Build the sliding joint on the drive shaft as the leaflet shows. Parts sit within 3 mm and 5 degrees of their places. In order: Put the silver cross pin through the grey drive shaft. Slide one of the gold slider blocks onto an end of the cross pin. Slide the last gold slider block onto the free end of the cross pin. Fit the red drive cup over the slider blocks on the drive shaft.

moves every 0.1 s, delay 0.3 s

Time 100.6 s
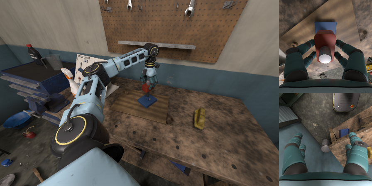C537 R603549195500600500436500577112t519434631i519566631m481566631r481434631e556509136 L511586382500600501567500426049t518532631i519467631m481467631r481532631e448549342 E551538

Lr500501500
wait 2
L500493499
L500485499
L500472499
L499461498
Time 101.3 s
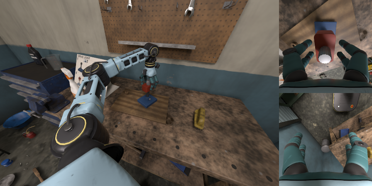C537 R603549195500600500436500577112t519434631i519566631m481566631r481434631e556509136 L511586382500600501567500426066t518541631i519459631m481459631r481541631e448549342 E551538

L499456494
L498456488
L496463478500501501500e500487498
L494471469e491489496
L493477463e487487495
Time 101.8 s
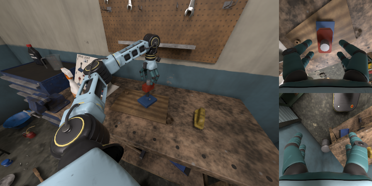C537 R603549195500600500436500577112t519434631i519566631m481566631r481434631e556509136 L511572381501600501567500426066t518541631i519459631m481459631r481541631e451545342 E551538

L493481461e484488494
L494486467e488489495
L495490476e491492496
L497495486
hold
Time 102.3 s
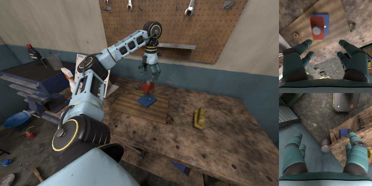C537 R603549195500600500436500577112t519434631i519566631m481566631r481434631e556509136 L509562368500600502566501425066t518541631i519459631m481459631r481541631e446541340 E551538

hold
hold
hold
hold
hold
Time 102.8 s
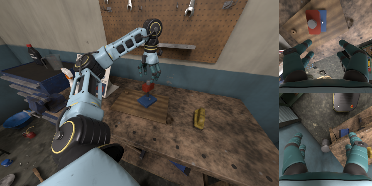C537 R603549195500600500436500577112t519434631i519566631m481566631r481434631e556509136 L508561365499600501566501425066t518541631i519459631m481459631r481541631e444539340 E551538

hold
hold
hold
hold
hold
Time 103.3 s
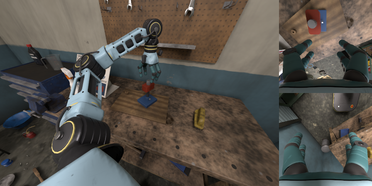C537 R603549195500600500436500577112t519434631i519566631m481566631r481434631e556509136 L508561365499600500566501425066t518541631i519459631m481459631r481541631e444539340 E551538

done
